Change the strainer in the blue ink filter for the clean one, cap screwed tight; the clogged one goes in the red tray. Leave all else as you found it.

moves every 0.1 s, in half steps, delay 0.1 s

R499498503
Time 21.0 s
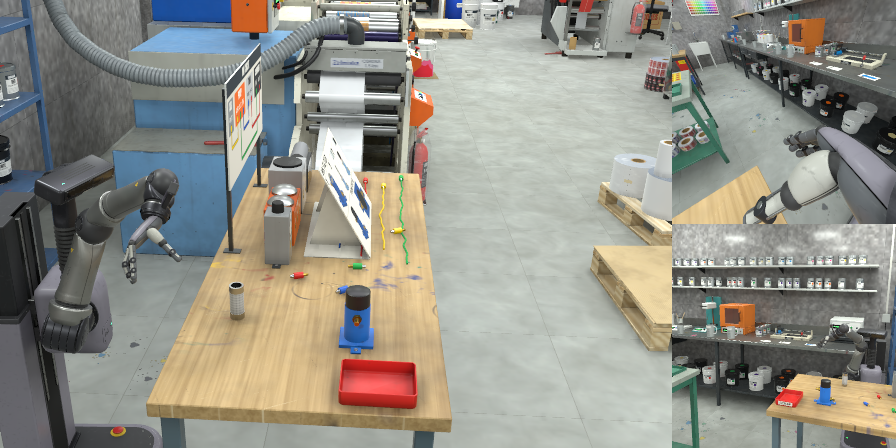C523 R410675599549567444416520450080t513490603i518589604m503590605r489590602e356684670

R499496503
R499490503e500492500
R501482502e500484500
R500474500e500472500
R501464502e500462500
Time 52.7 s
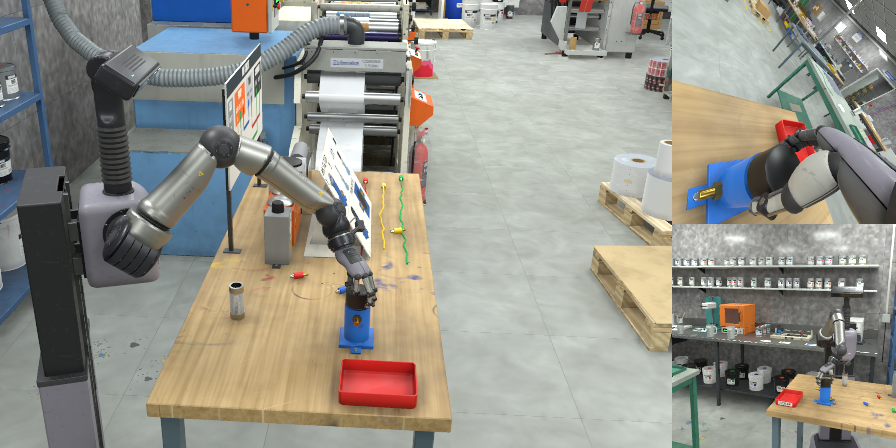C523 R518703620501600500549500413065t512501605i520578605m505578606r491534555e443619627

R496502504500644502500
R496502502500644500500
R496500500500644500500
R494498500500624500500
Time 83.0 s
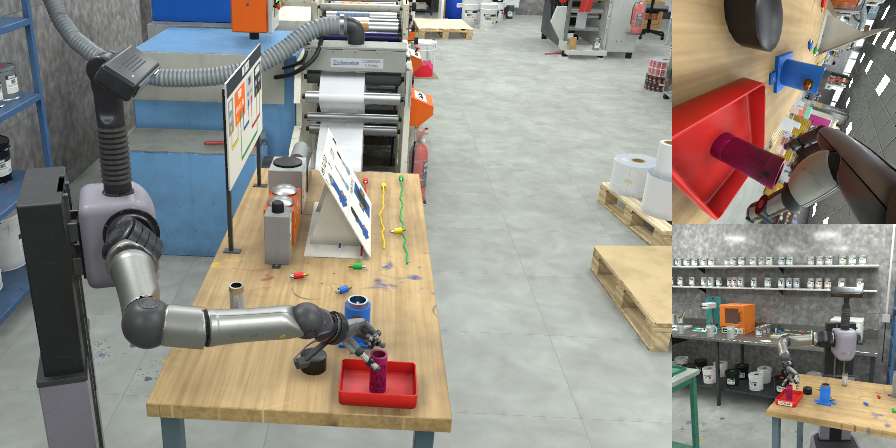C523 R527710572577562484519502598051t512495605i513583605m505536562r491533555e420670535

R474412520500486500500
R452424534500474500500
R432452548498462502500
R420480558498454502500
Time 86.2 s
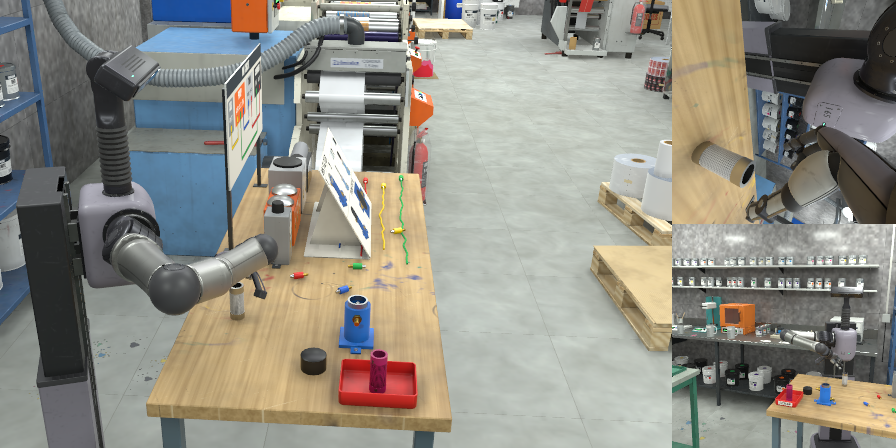C523 R444700637506568573400500509050t512496605i513582606m505536562r491533555e432656541

R504536528t500501500i500499500
R506540530t500508500i500492500m500500499r500501499
R504538528t500501500i500501500m500501500r500501500
R502534522500502500500t501508500i501492500m500500499r500500499
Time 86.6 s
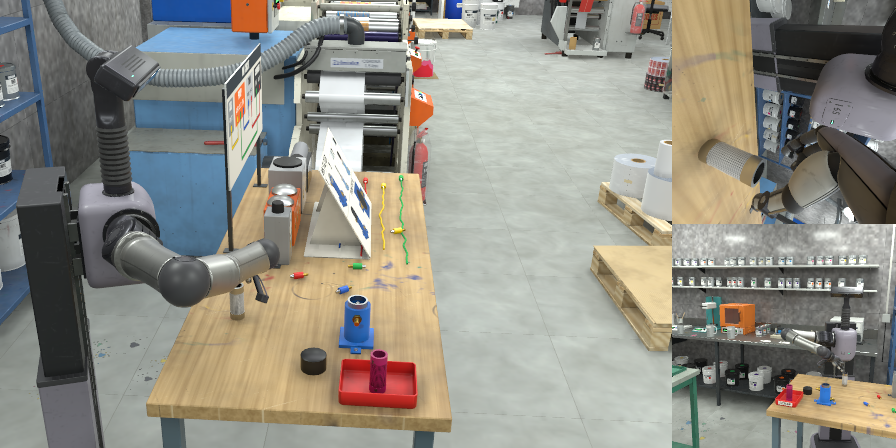C523 R444705641506569573400500508038t512504605i512574606m505536562r491534555e437654545

R500528516t500499500i500500499m500500501r500500501
R500524510t500503500i500496500m500500501
Rt501512498i501488498m500500498r500500498
R500508504t500500499i500502500m500501500r500500501
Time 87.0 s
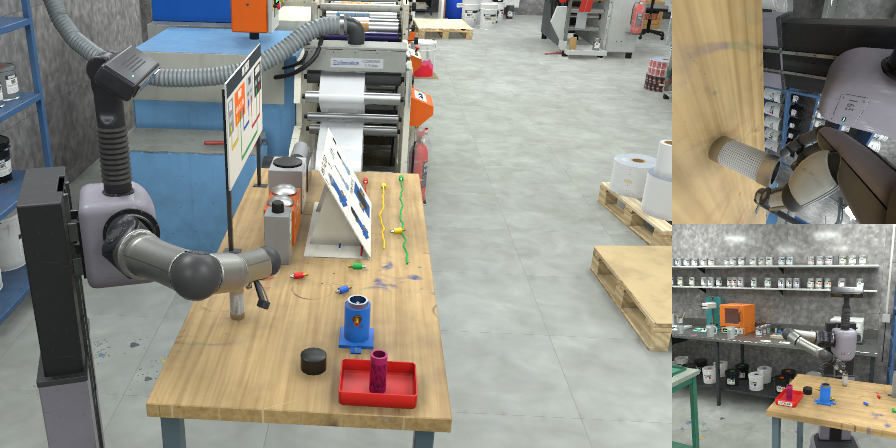C523 R445711644506568573400500509031t513509605i513569605m505536562r491534555e441653548

Rt500497500m500500501r500500501
Rm500500501
hold
hold
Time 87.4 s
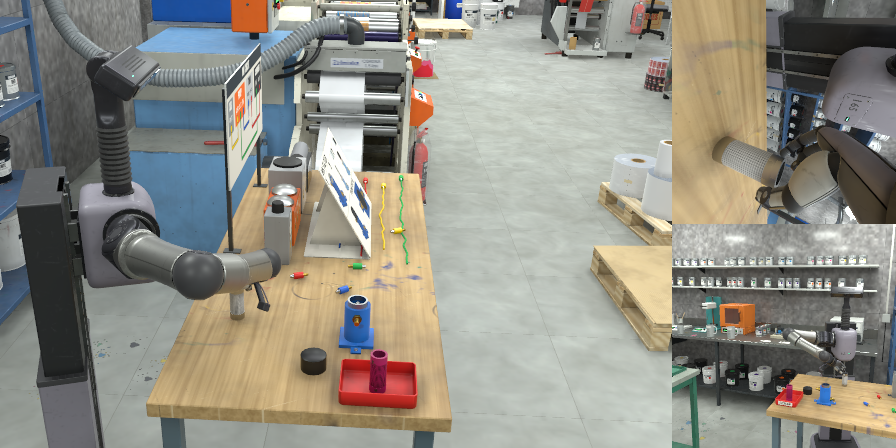C523 R445712644507568573400500509031t513510605i513570605m505537563r491534556e441653548

Rt500506500i500495500
Rt500506500
Ri500495500
Rt500504500i500495500
Rt500504500i500495500
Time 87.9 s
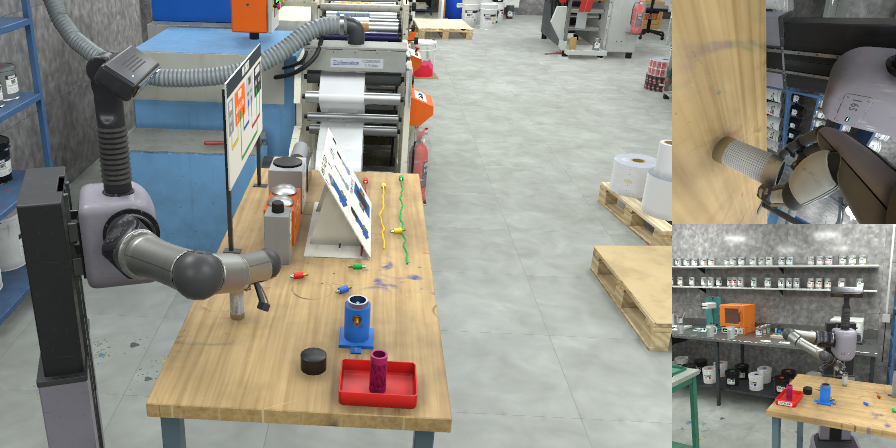C523 R445712644507568573400500509024t513514605i513565605m505537562r491534556e441653548

Rt500504500i500495500
Rt500505500i500495500
Rt500501500i500499500
Rt501509498i501491498m500500499r500500498
Rt501517496i502483496m500500497
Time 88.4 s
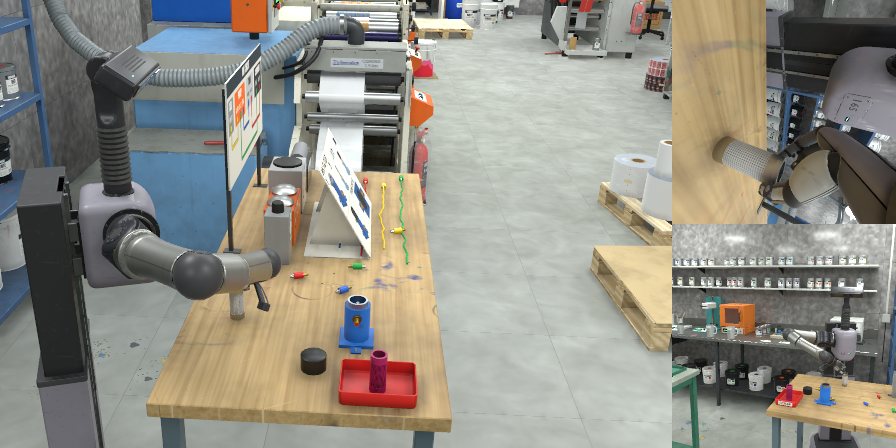C523 R445712644507568573400500509020t513517605i513561606m505537562r491534556e441653548

Rt502522494i503479494r500500497
Rm500500497
Rt501522493i502478493m500500497r500500498
Ri502478493r500500498
Rm500500497r500500498
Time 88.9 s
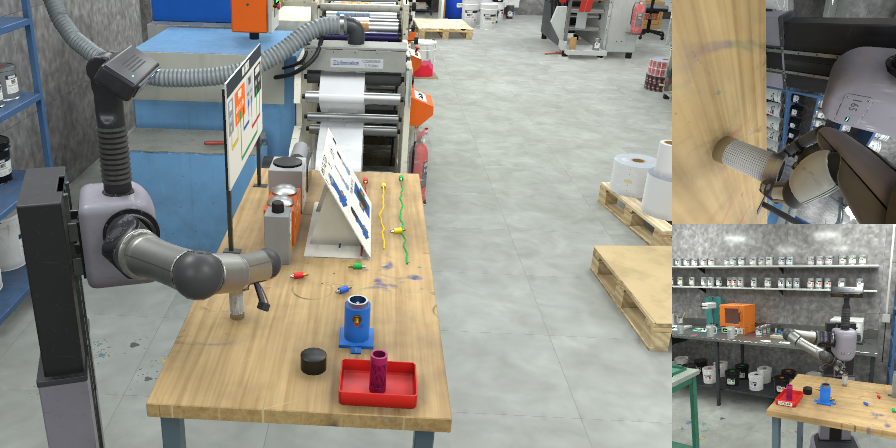C523 R445712644507568573400500509017t513519604i513560605m505537558r491534553e441653548

hold
Rm500500498r500500498
Rm500500498r500500498
R500494502
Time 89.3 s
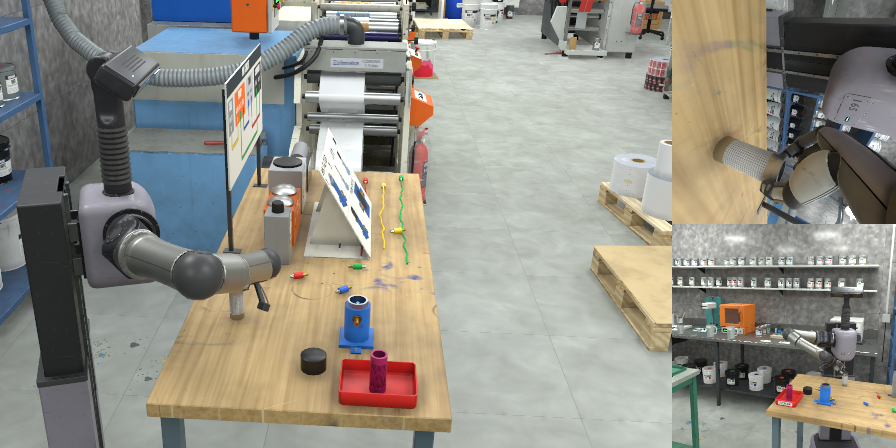C523 R445712644507568573400500509017t513519604i512560605m505537555r491534551e441653548

R500470502m500501498r500501498
R500442502
R504410500500502500500
R514392496500508500500
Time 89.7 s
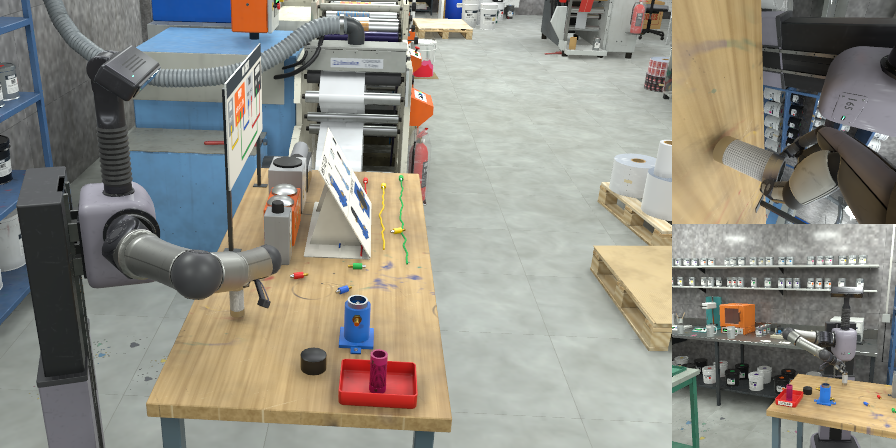C523 R445708644507568573400500509017t513519604i512560605m505538553r491535548e440652548

R540398488500520500500r500501499
R566418478500534500500
R586440472500542502500
R596454470500548502500
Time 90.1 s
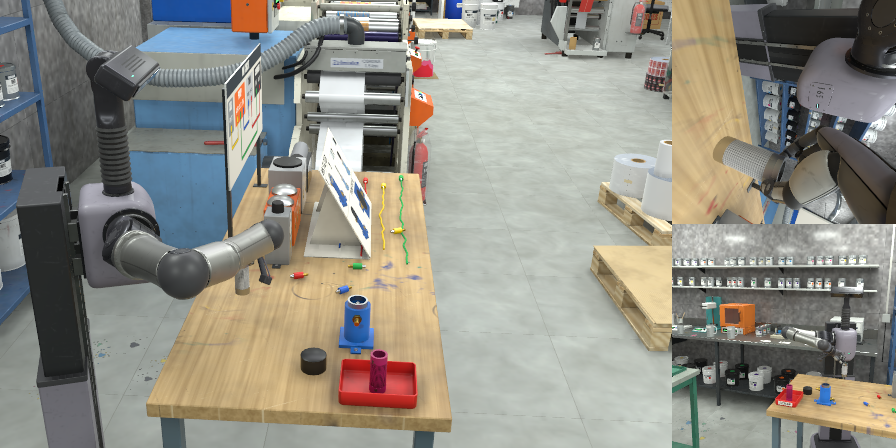C523 R450692642513569571402500518017t513519604i512560605m505538553r491536547e435651544

R598464470500548500500
R598470472500550500500
R598474472500548500500
R598478472500548500500
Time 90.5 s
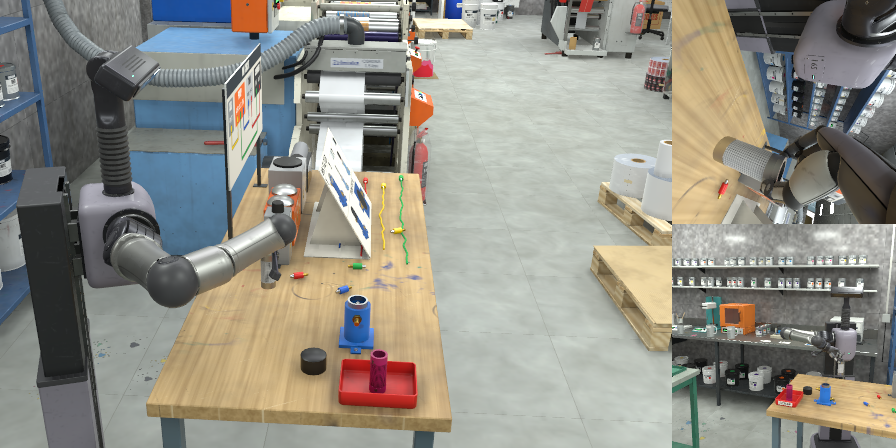C523 R467686637532569565410500544017t513519604i512560605m505538553r491536547e431653541

R598478470500548500500
R598480472500550498500
R598480472500550498500
R598484472500550498500
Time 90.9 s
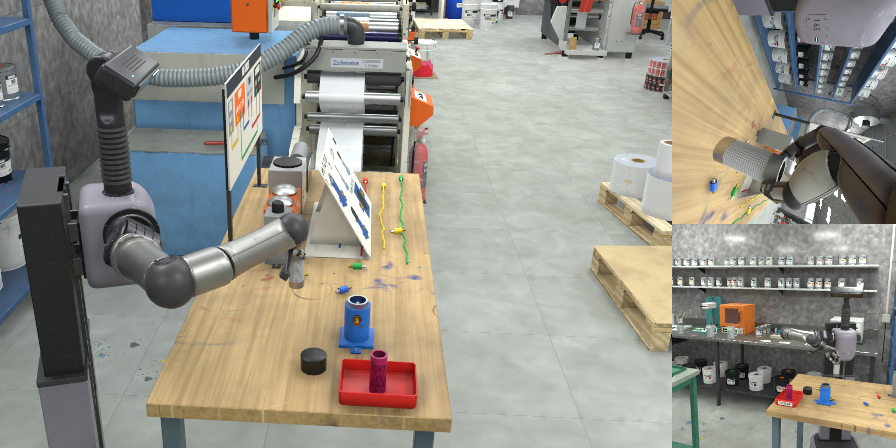C523 R484682631548569555425499566017t513519604i512560605m505538553r491536547e430653541

R598486472500548500500
R598490472500548500500
R600494472498548500500
R596498474498548498500
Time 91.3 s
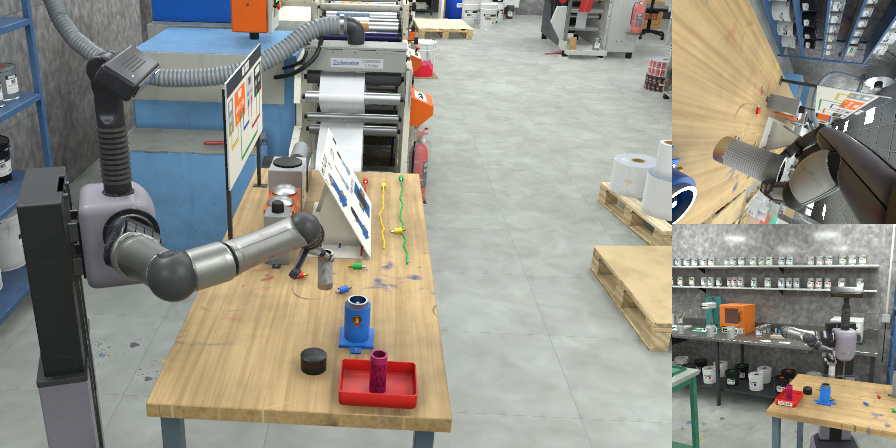C523 R500680626561569539446499584017t513519604i512560605m505538553r491536547e432650543

R580506478500540498500
R560514484500530498500
R536514492500518500500
hold
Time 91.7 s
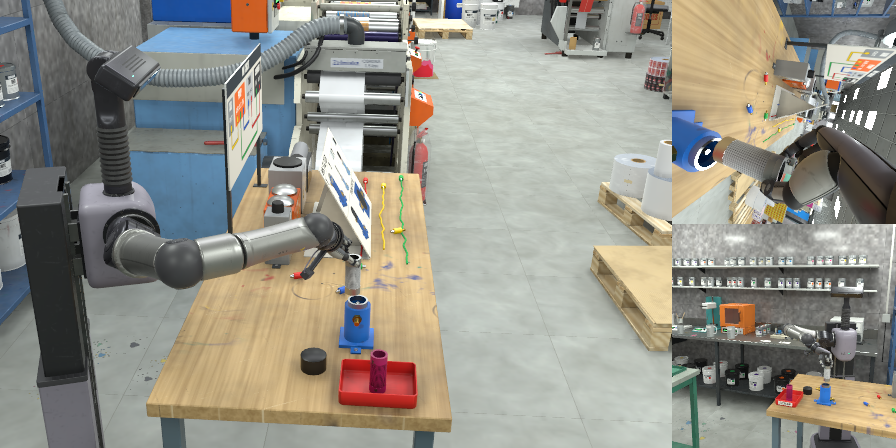C523 R515681621568569524467500594017t513519604i512560605m505538553r491536547e435645546

hold
R498500502
hold
R498498502500500498500
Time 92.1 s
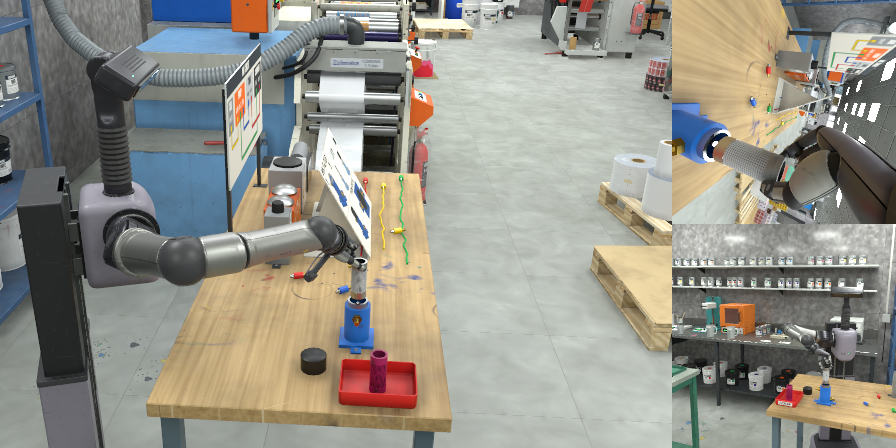C523 R517683621569569521471500596017t513519604i512560605m505538553r491536547e436645547

R498498502
hold
hold
R496502502502500500500
R496506500504500498500
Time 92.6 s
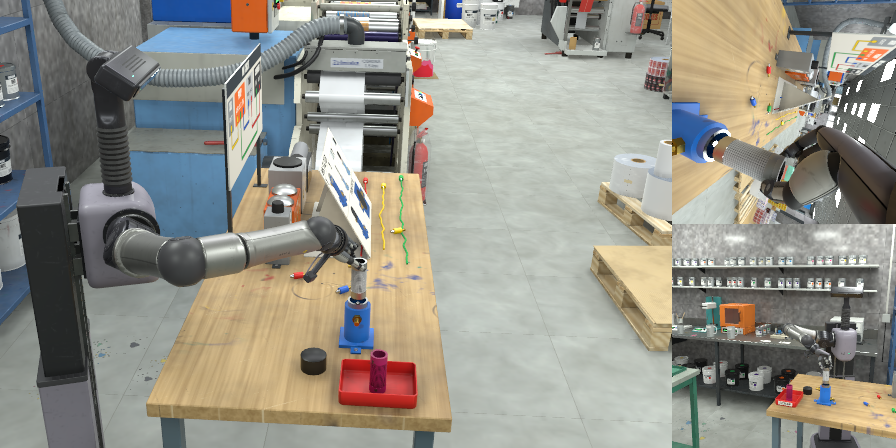C523 R517683621570569521471500596017t513519604i512560605m505538553r491536547e436645547

R496512500
R498516500
R498518502t500521494
R498518504
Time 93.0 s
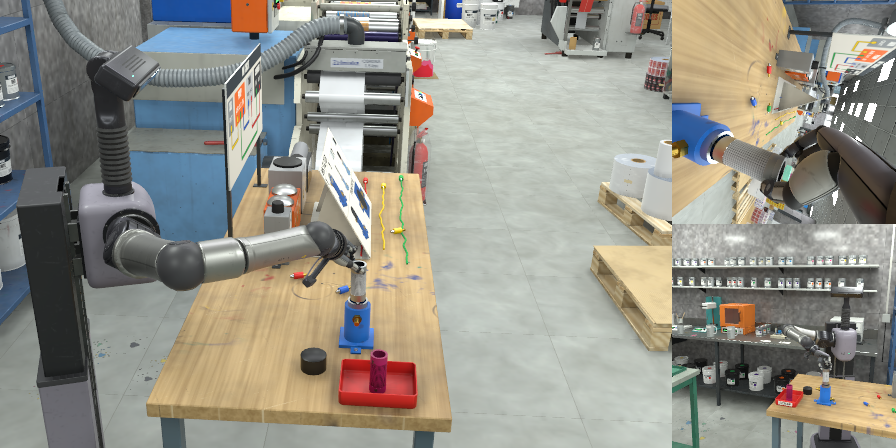C523 R517685620570568522471499596017t513519604i512560605m505538553r491536547e435647546

R498514502
hold
hold
R498498502
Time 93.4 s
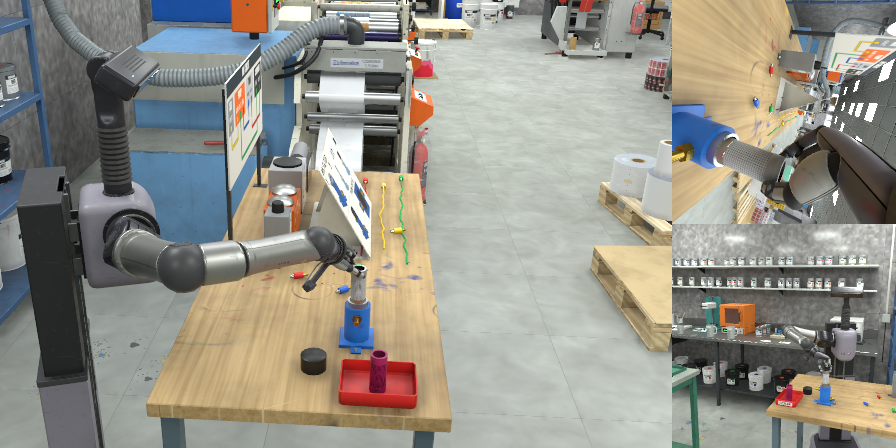C523 R517687620570568522471498596017t512519604i512560605m505538553r491536547e436647546

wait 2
R498518502
R498538502
R498556502
R498562502
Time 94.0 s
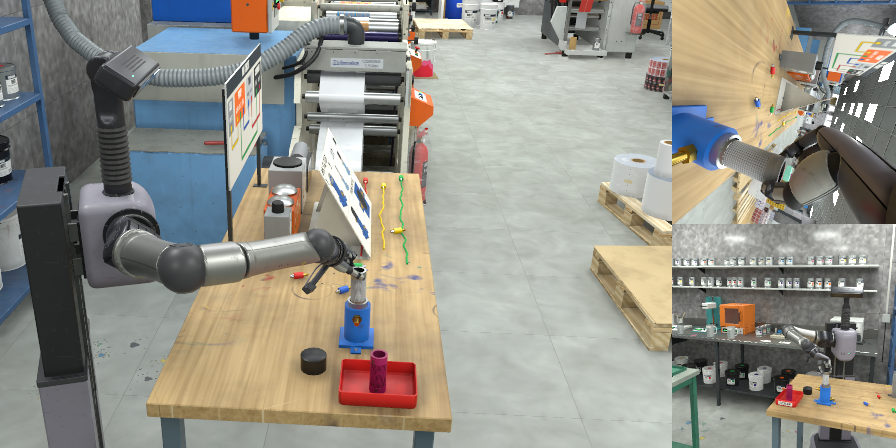C523 R517689621570568522471499596017t512519604i512560605m505538553r491536547e436648546

R498560502
R498556502
R498544500
R498532500
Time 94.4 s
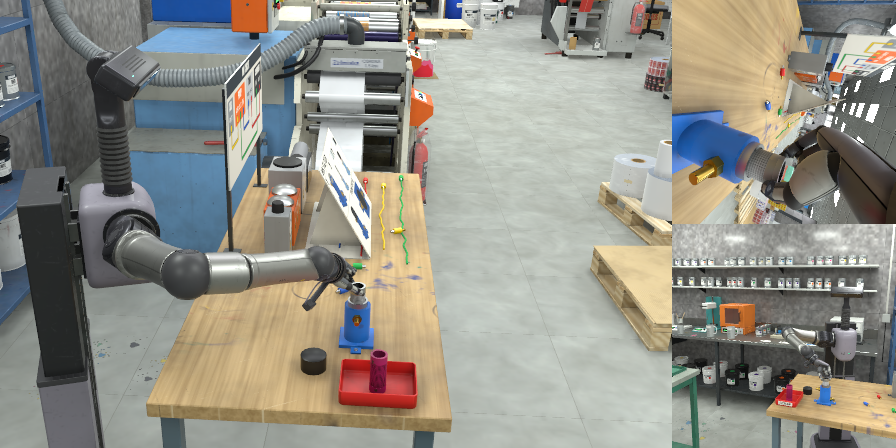C523 R517699621570568522471498596017t512519604i512560605m505538553r491536547e437651546

hold
R500506502
Rt502521494
hold
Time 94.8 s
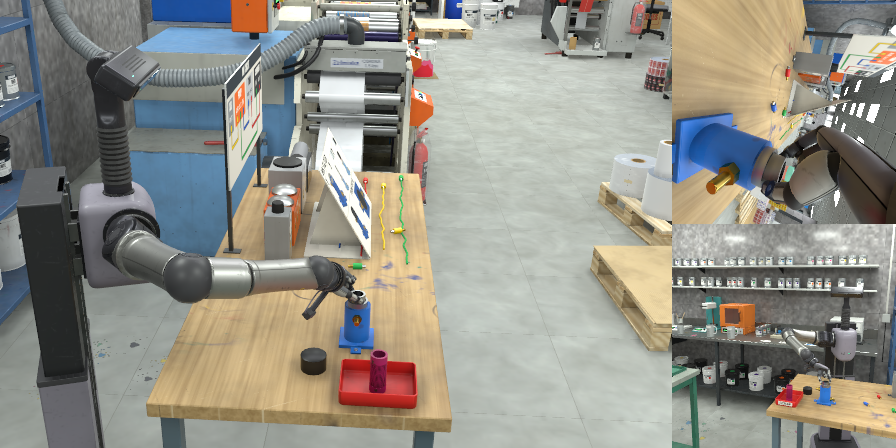C523 R517703621570568522471498596017t511519604i512560605m505538553r491536547e438653546

R498500502
hold
Rt502511498i502488498
Rt501500500i500499500
Rt500499500i500501500
Rt500498500i500503500
Rt500497500i500504500
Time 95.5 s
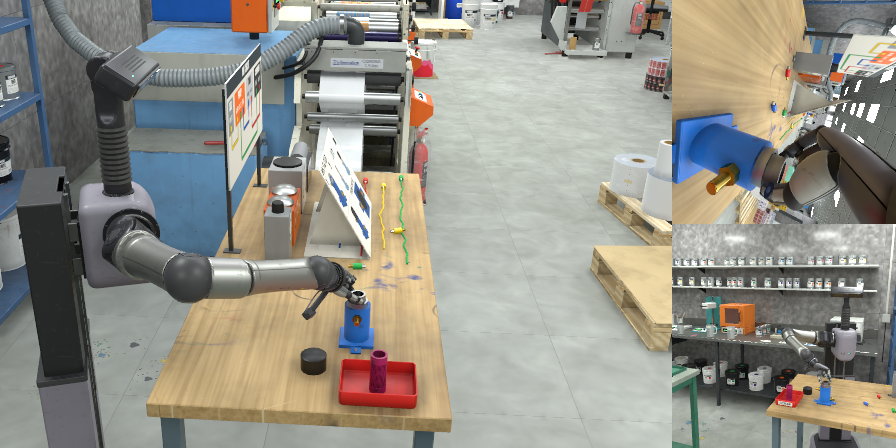C523 R517704621570568522471498596020t511517604i512562605m505538553r491536547e438653546

Rt500492500i500508500m500499502r500499502
Rt501485500i500515500m500499506r500499504
Rt501480500i500518500m500498506r500499504
Rt501484500m500499506r500499505
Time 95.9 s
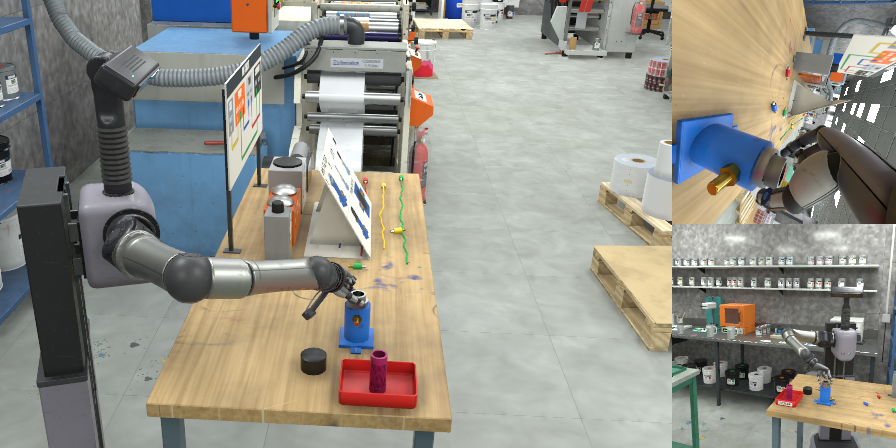C523 R517704621570568522471498596036t512506605i512573606m505537556r491535550e438653546

Ri501508499m500500504r500499504
Rm500501503r500499504
hold
Ri500501500
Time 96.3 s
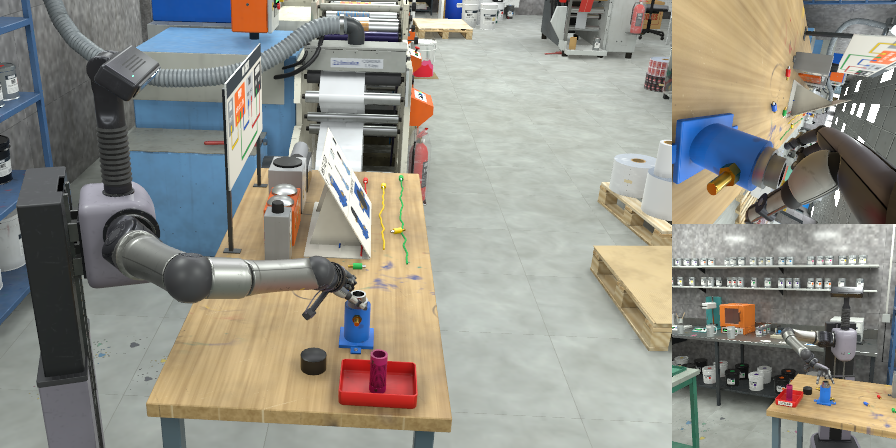C523 R517704621570568522471498596054t512494604i513585605m505537562r491534555e438653546

hold
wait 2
R498496502
hold
R498482500
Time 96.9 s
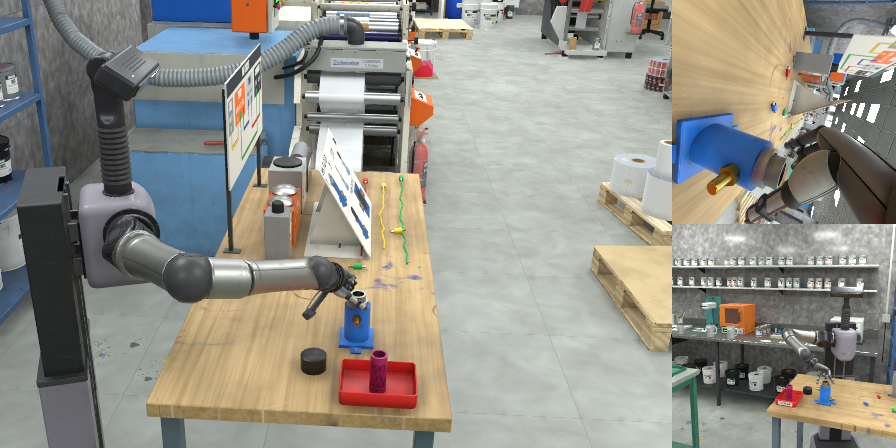C523 R517704621570568522471498596055t512494604i513585605m505537562r491534555e438653546

R496460498500502502500
R488446488500506510500
R470452468498514522500
R456470450498520532500
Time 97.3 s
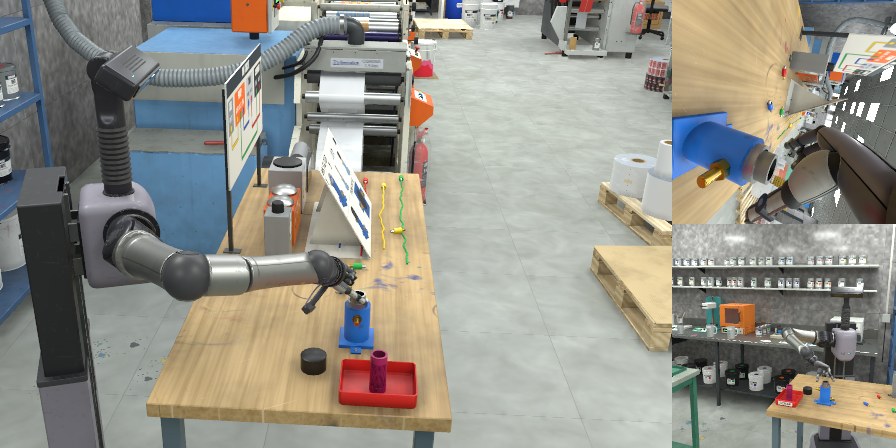C523 R516699620569569522472498596054t512494604i513585605m505537562r491534555e437651545

R446484440498524538500e448522464
R446492436500526542500e450550462
R446494436498526542500e454574464
R446496436498526544500e460584470
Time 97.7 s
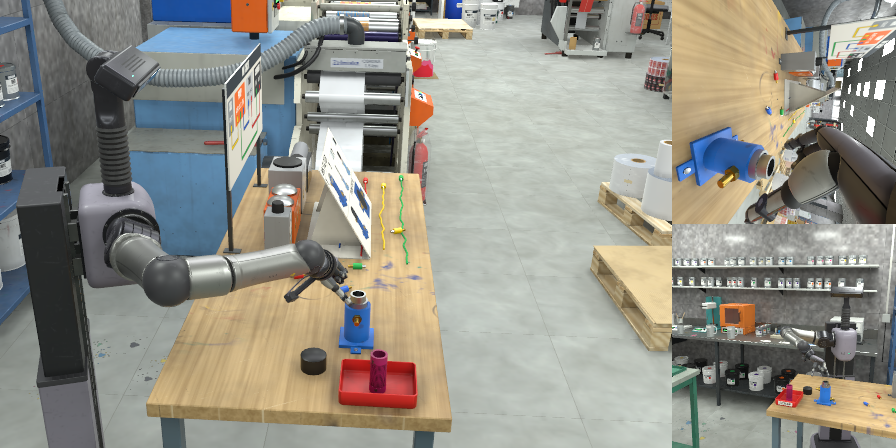C523 R508695611557581514484494599055t512494604i513585605m505537562r491534555e429653540

R446496434498526542500e466586480
R452510440498526544500e472566486
R462530452498526542500e482540492
R474556466496526544500e492516498
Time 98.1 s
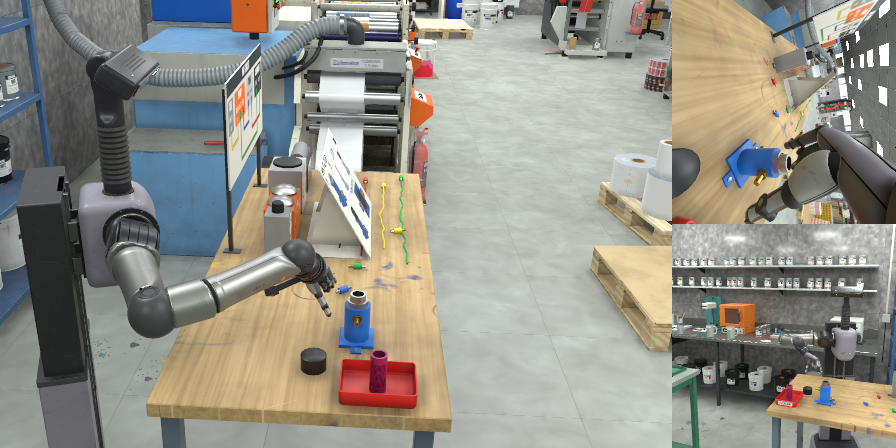C523 R499695600538592507500493600055t512494604i513585605m505537562r491534555e423667536

R484572476496526542500
R488580480496526542500
R490582482498526542500
R490570486498522534500
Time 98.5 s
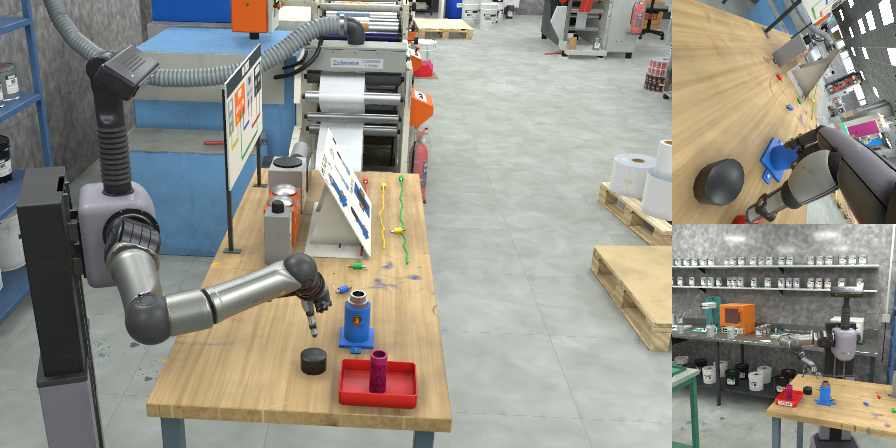C523 R495706595516599501517496599055t512494604i513585605m505537562r491534555e422668536

R494544492500514522500
hold
hold
hold
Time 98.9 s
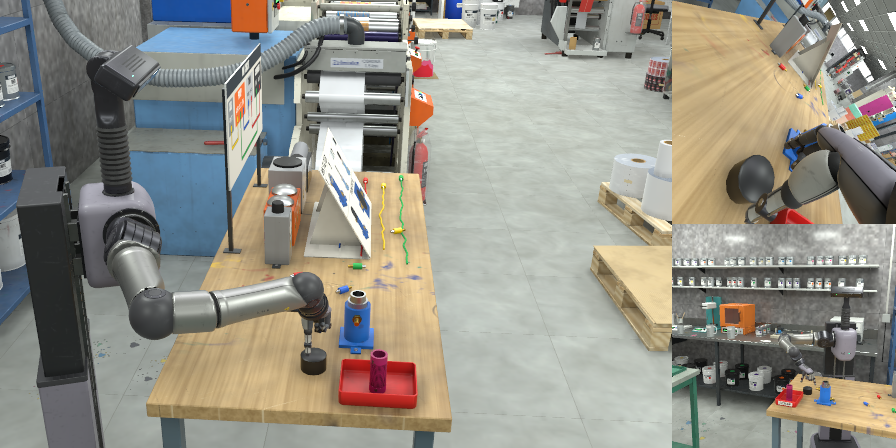C523 R493715592500600500526500596055t512494604i513585605m505537562r491534555e424666536

R498498502
hold
Rt500499500i501501500m500500504
Rt500498500i503502500m499504519
Rt500497499i506503499m499522536
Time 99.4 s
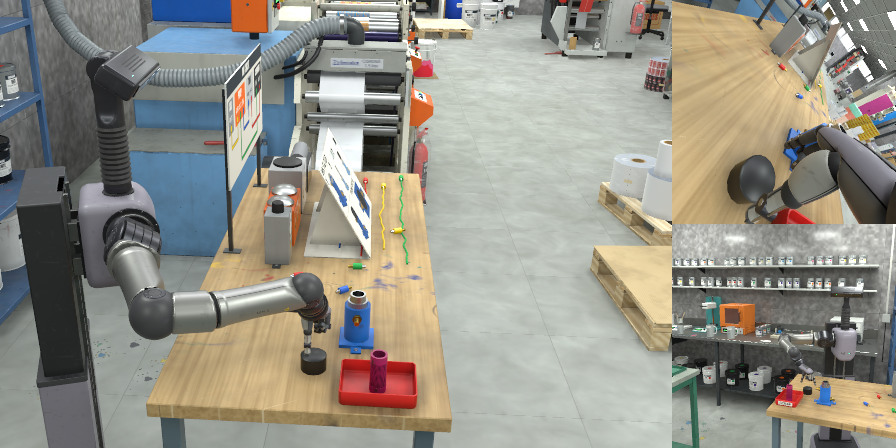C523 R493715592500600500527500596055t512493604i513585605m505537563r491534555e424666536

Rt500497499i506503499m499544538
Ri504503499m501545524
Rm501534508
Rm501517500
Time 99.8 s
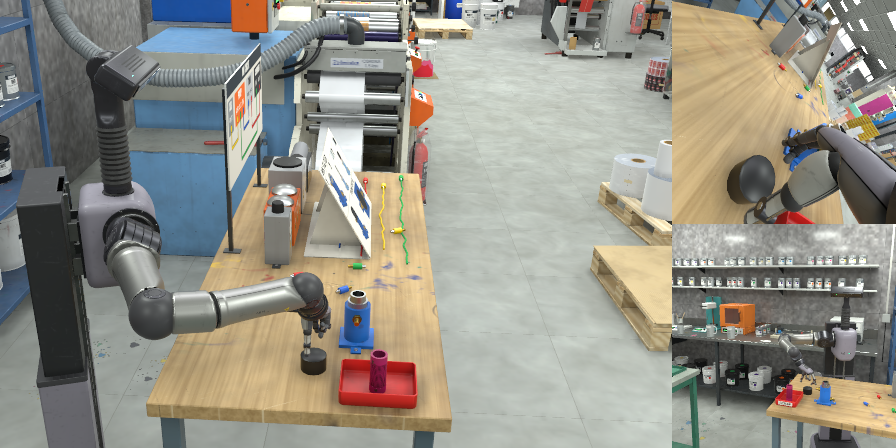C523 R493715592500600500527500596076t512490603i519585606m504573605r491534555e424666536

hold
hold
hold
hold
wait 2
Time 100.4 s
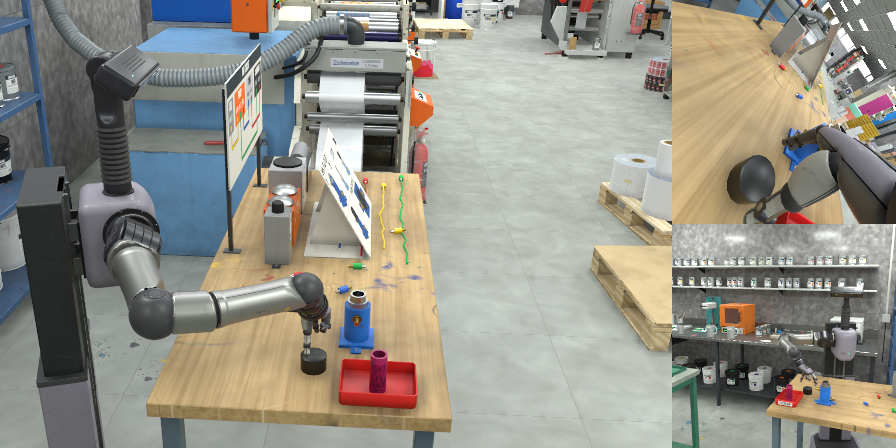C523 R493715592500600500527500596080t512490603i519586605m505590605r491534555e424666536

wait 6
R500518500498498500500t500509501i500497500m500493500
R498538498i500497500m500489500
R498556498i501498500m500494500
R498560498t500504500i501501499m500495500
R500550500i501502498m500497500
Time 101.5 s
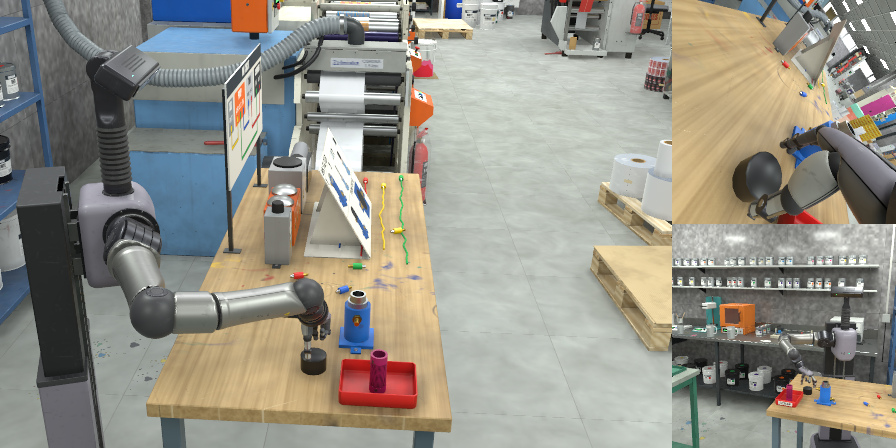C523 R493720592500600500526500597069t512498604i519580607m505581605r491534555e424666537

R500538500i500503498
R500522502t500505501i500504499
Rt500501500i500501499
Rt500502500i500499500m500499500
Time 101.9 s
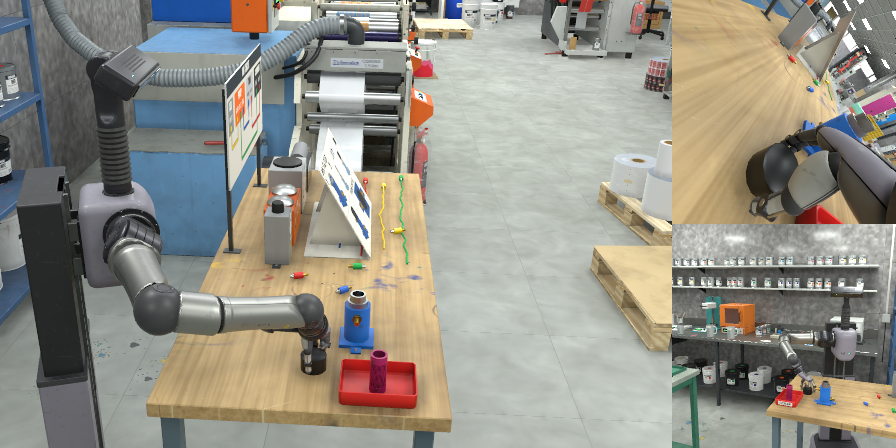C523 R493727592500600500526500597067t512501605i520583606m505578605r491534555e426664537

Rt500507500i500495500m500496500r500500499
Rt501513500i500494501m500493500r500500497
Rt500497500i500497500m500501500r500500501
Rt500498499i500498499m500499500r500500501
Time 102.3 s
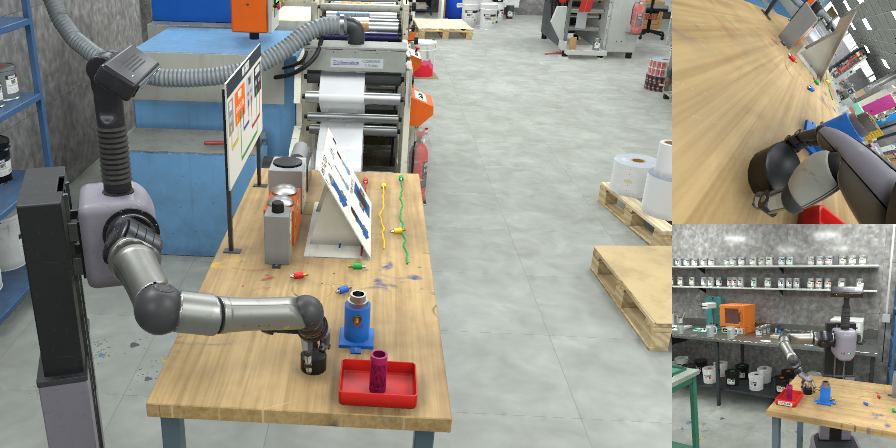C523 R493728592500600500526500597057t513508605i520579606m505575605r491534554e426664537

Rt500497500i500499499
Rt500498500i500497500m501500500
Ri500495500m500501500
Ri500495500m500501500
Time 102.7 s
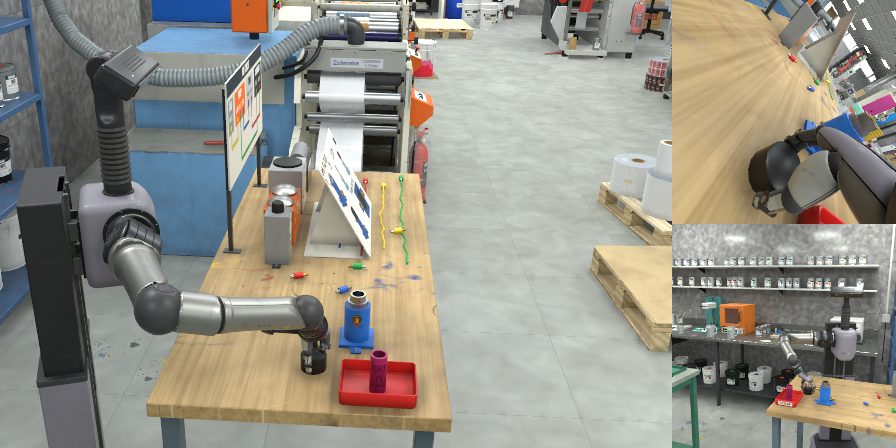C523 R493727592500600500526500597058t513505605i520576605m505575605r491534555e426664537

Rt500499500i500496500
Rt500499500i500495500
Ri500495500
Rt500499500i500495500
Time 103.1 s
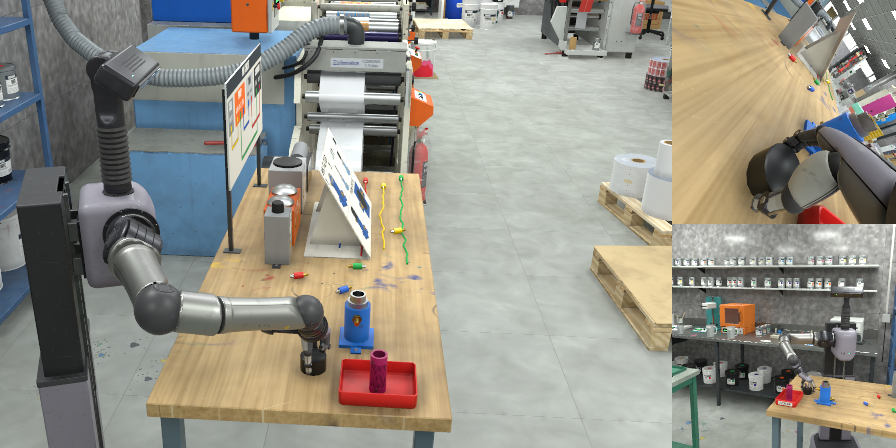C523 R493727592500600500526500597057t512503605i520571605m505576605r491534555e426664537

Rt500506500i500499500m500497500
Rt501515500i500496500m500493500r500500498
Rt501521499i499493499m500490499
Rt501518499i499491499r500500497
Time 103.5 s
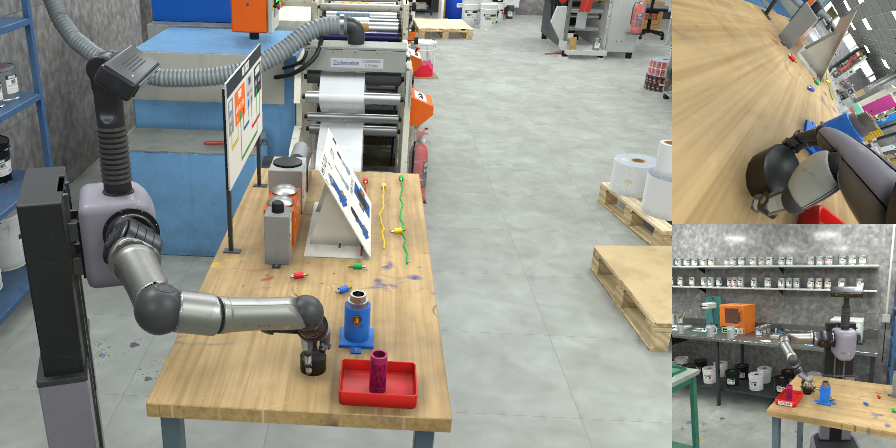C523 R493727592500600500526500597054t512505605i520570606m505573605r491534555e426664537

Rt501518498i499487498m500492498
Rt502518498i499486499m500492499r500500498
Rm500493499r500500498
Rr500500498
hold
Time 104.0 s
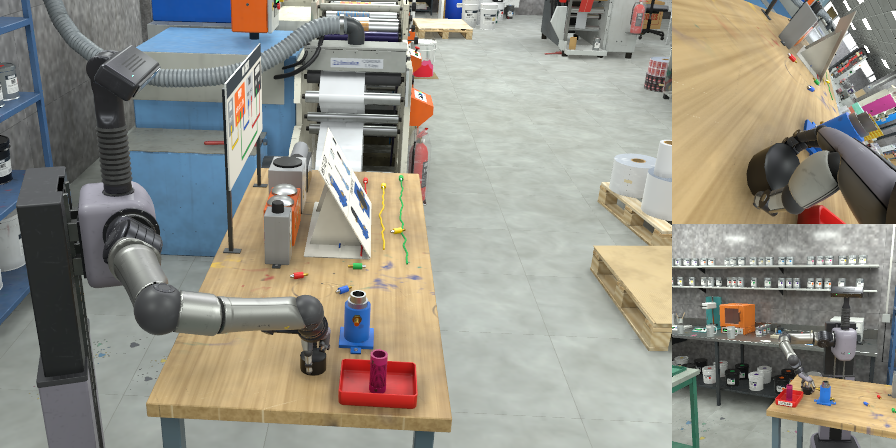C523 R493728592500600500526500597051t512506605i520569606m505570605r491534551e426664537

R500494502r500501498
R500472502500494500500
R502446504500488500500
R502418508500476500500r500501498
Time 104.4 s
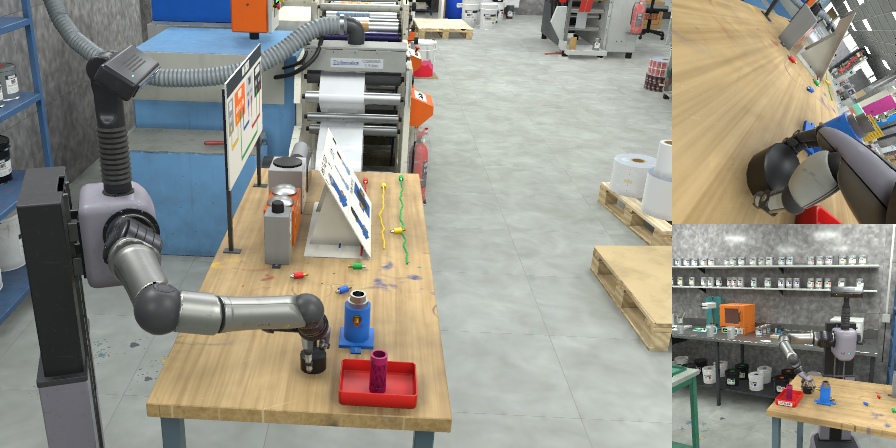C523 R493726592500600500524500597051t512506605i520569606m505570605r491535549e426664537

R504402510500464500500e522466512
R506392512500456500500e530448520
R508392514500452500500e538440528
R508390514500452500500e538436532
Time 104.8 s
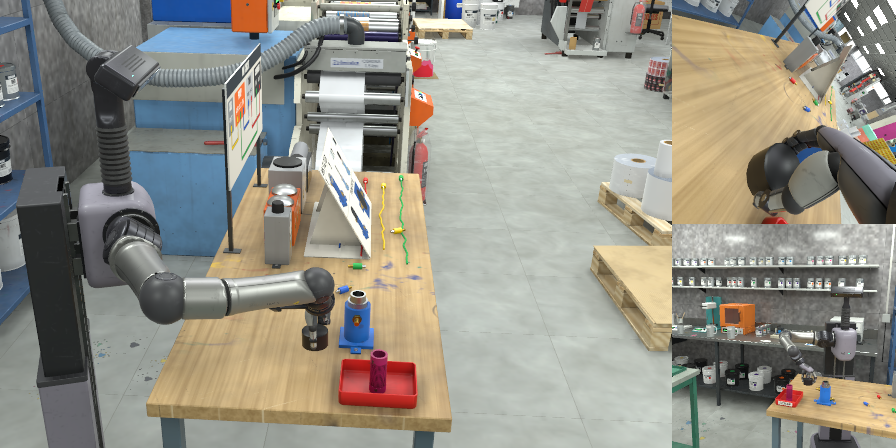C523 R494710593500600500505500600051t512506605i520569606m505570605r491535547e428660539

R510394516500452500500e542438538
R518418524500454502500
R528448538498454502500
R540476552498452500500
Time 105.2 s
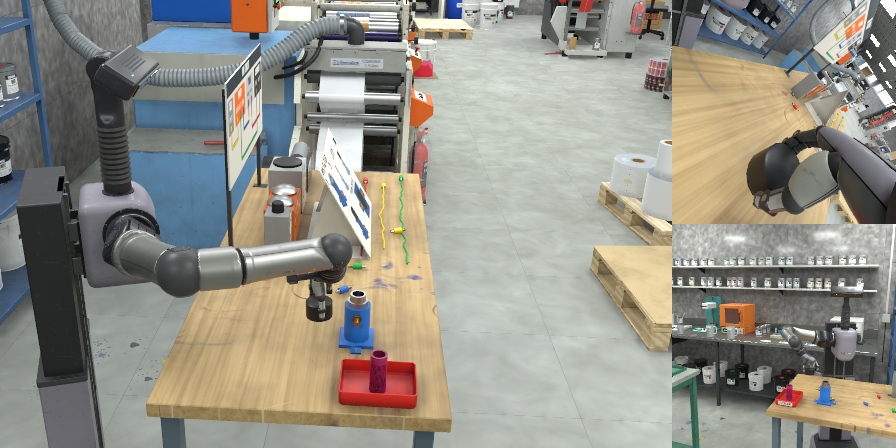C523 R496694595500600500479500598051t512506605i520569606m505570605r491535547e435649545

R546490560500452500500
R548498564500452500500
R548500564500454500500
R550500564500454498500
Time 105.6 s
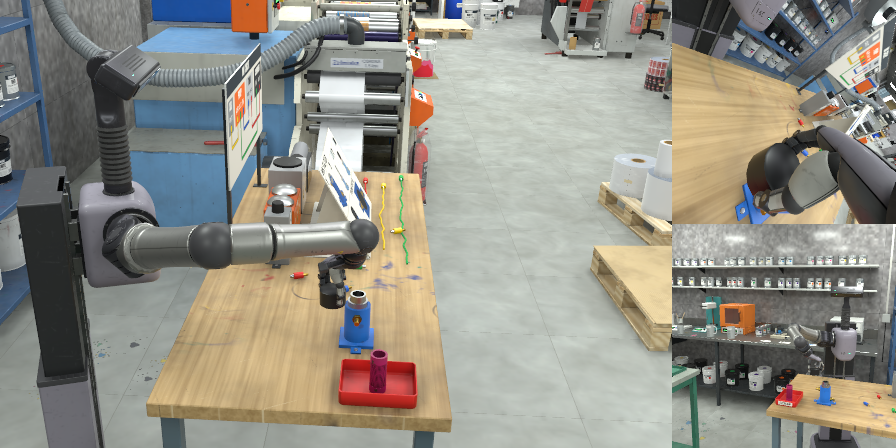C523 R504693605500600499453500588051t512506605i520569606m505570605r491535547e448642558

R550500564500454498500
R548500564500452500500
R546502562500454500500
R540508554500460500500
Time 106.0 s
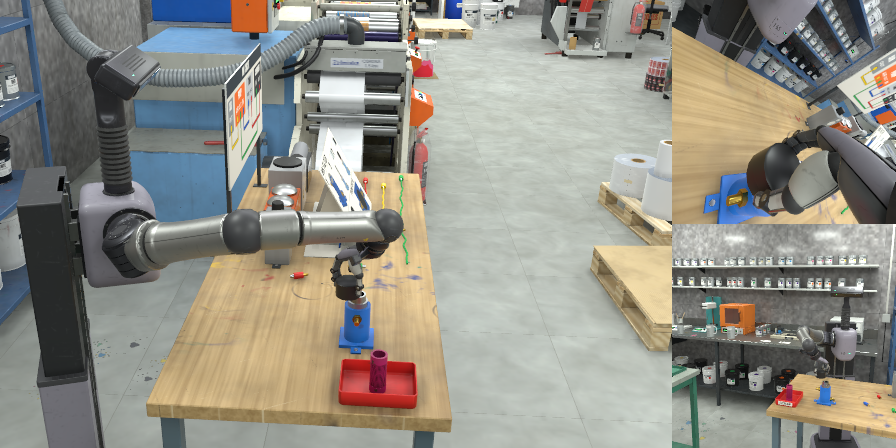C523 R513693615500600500431500573051t512506605i520569606m505570605r491535547e459644576

R530514542500470498500
R516514526500482498500
hold
hold
